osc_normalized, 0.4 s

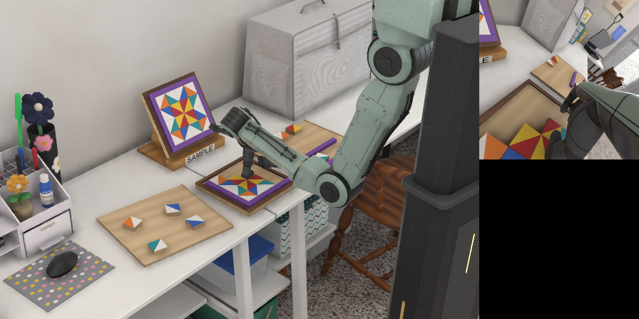R 564 -17 47, 0 0 -100, 16 -99 0, 27, tips 23 24 129, 23 88 131, 8 52 84, -13 49 74. Base. Camera -896 1241 1283, 66 -54 -53, -63 -78 1

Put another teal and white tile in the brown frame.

[-0.036, -0.513, 0.038, -0.003, -0.011, 0.100, 0.56, -0.005, 0.009, -0.003, 0.000, 0.000, 0.000, 0.000, 0.005, 0.016, 0.000, 0.003, 0.017, 0.000, 0.000, 0.000]
